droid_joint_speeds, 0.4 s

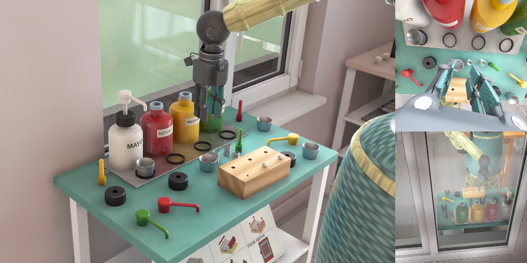R joints 138 18 45 103 -47 -63 55, 701 -20 170, 1 0 -100, 0 -100 0, 34. Torso joints 453. Camera -298 719 751, 72 -51 -46, -56 -83 5

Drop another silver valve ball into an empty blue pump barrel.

[0.19, 0.19, -0.15, 0.56, -0.15, 0.26, 0.21, 0.70, -0.001]
